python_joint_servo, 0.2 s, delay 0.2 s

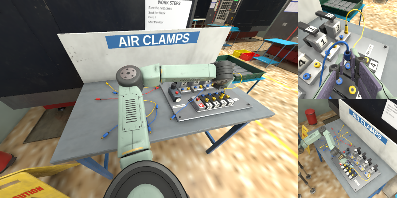R joints -13 104 83 107 116 57 -55, 695 -470 148, 50 -62 -61, -79 -62 -2, 13. Torso joints 610. Base. Head -4 44. Camera 238 -6 494, 72 -5 -69, -7 -100 0
arm.servo_j([-0.223, 1.821, 1.447, 1.868, 2.019, 0.996, -0.962])
arm.gripper.move(0.013)
torso.move(0.610)
base.move(0.000, 0.000, 0.000)
head.move(-0.069, 0.766)

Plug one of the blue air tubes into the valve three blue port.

arm.servo_j([-0.227, 1.771, 1.497, 1.900, 2.105, 0.978, -1.006])
arm.gripper.move(0.000)
